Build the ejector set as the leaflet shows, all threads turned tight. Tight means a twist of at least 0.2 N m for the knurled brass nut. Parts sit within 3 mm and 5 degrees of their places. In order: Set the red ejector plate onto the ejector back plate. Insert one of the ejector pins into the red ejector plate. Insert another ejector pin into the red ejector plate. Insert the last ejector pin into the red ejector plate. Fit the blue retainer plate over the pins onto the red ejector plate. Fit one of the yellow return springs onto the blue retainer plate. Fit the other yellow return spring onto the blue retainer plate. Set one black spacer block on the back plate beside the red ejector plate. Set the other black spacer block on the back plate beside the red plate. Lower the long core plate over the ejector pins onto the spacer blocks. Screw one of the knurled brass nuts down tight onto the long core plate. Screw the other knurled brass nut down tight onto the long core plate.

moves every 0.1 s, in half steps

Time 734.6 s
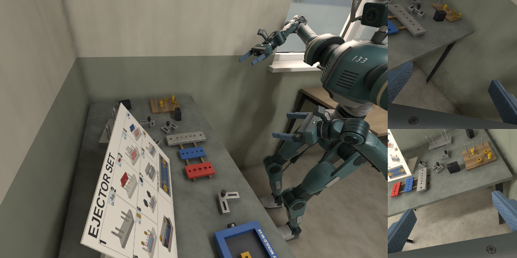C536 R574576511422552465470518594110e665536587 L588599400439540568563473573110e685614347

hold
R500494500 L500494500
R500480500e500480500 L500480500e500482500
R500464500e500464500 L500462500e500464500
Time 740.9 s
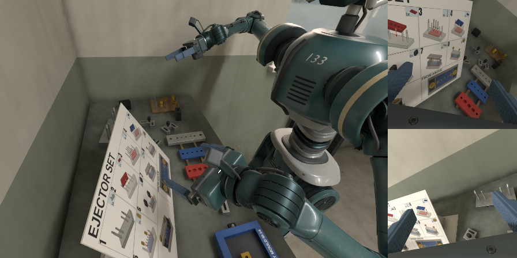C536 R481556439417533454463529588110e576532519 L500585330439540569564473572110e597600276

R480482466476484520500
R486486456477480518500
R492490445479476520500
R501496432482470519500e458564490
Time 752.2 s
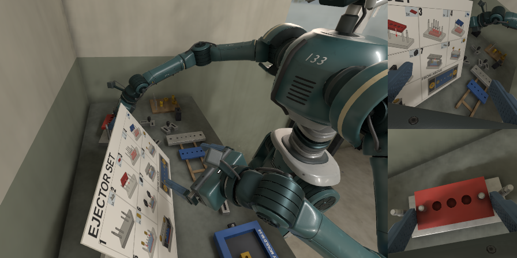C536 R419629433442581495491500600104e514560468 L500585330439540569564473572110e597600277

R501540498
R501536498
R501526498
R501516498500500500510
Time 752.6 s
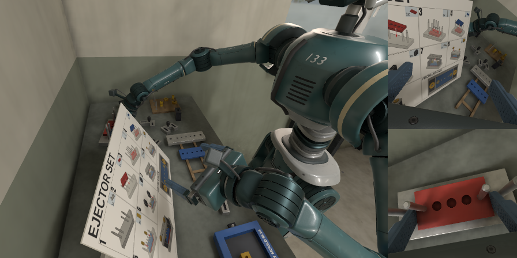C536 R419637433442581495491500600104e514564465 L500585330439540569564473572110e597600277

R500504500
hold
hold
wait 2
R506492499
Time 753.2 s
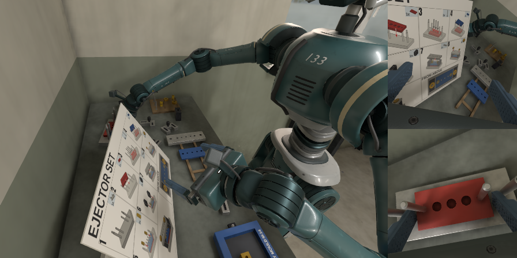C536 R419638433442581495491500600109e514564465 L500585330439540569564473572110e597600277

R512480501
R516464501
R520450502
R528434502e508454547
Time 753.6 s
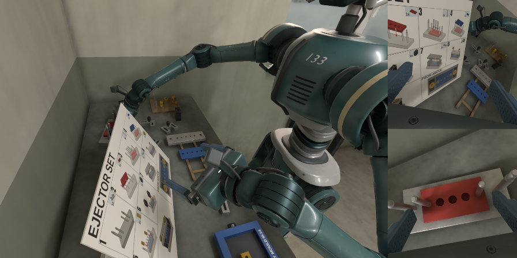C536 R421633433442581495491500600110e515560471 L500585330439540569564473572110e597600277

R535420510498498499500
R540426533500488500500
R544448563500480500500
R546470581499476502500
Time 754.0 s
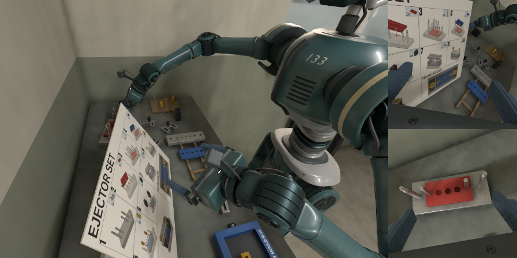C536 R429618437442581492486500599110e521551486 L500585330439540569564473572110e597600277

R547480586499474502484
R549488588499474502500
R549492588499476502460
R549498588499476502460
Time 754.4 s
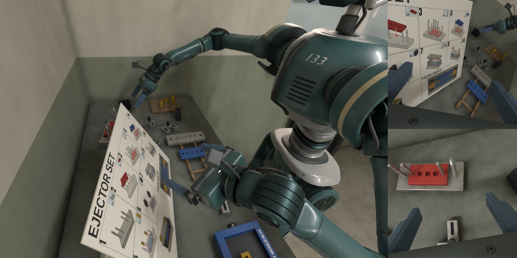C536 R440613458443580479466500594088e535549502 L500585330439540569564473572110e597600277

R549500588499476502460
R549504588499476502463
R550508586500476500500
R548518582500476500500
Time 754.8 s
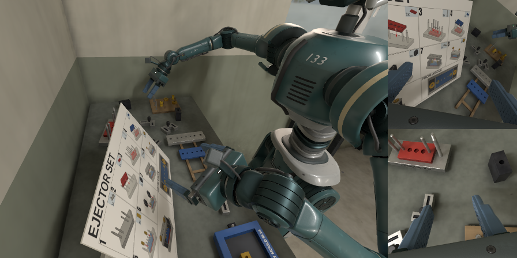C536 R451614476447579469450501587052e549549512 L500585330439540569564473572110e597600276

R545526573499476502500
R530536545499484502500
R513540516
R503530500
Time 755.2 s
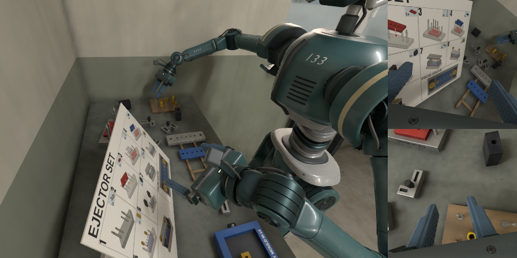C536 R457620486450578462441501581042e555551514 L500585330439540569564473572110e597600277

hold
hold
hold
R500512503500500500486
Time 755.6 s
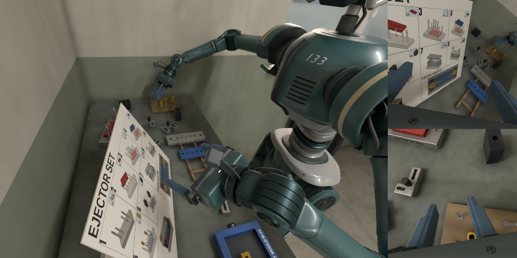C536 R457622486450578463441500581042e554551514 L500585330439540569564473572110e597600276

R501526506500500500478
R501536506
R500536503
R500524500
